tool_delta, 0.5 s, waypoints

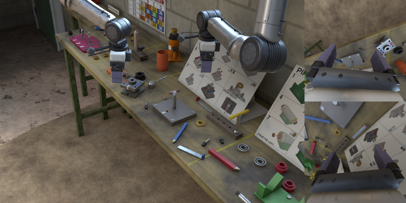R 204 599 1185, 0 100 0, 8 0 100, 94. L -134 613 1136, -7 100 0, 0 0 100, 94. Base. Camera 818, 0 55 84, 100 1 0

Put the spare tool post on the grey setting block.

R499500500500500500500 L500500500 B524540344
